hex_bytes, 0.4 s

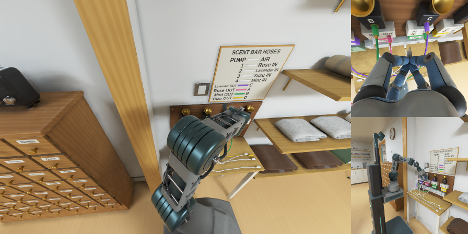R 282 525 485, 20 84 51, 71 24 -66, 5, tips 0 -15 156, 15 0 156, 0 9 158, -9 0 158. Base. Camera 810, 0 66 75, 100 0 0

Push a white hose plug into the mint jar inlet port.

80D916A915FC8F95DFFFF800800800800800800800800800800800800800800800
